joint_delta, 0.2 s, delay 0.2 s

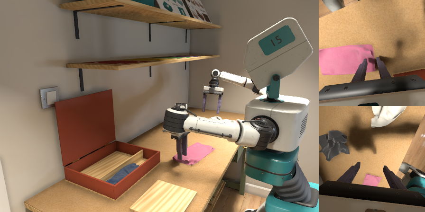R joints 107 50 -90 74 111 -101 -72, 515 -304 171, -4 24 -97, -99 -16 0, 89. L joints 105 42 -105 108 101 -78 65, 437 155 42, 0 -8 -100, -3 100 -8, 36. Torso joints 254. Base. Camera -179 1092 596, 62 -75 -25, -77 -63 -1

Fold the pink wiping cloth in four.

R500500500500500500499500 L490502498500494510499500 B500500500
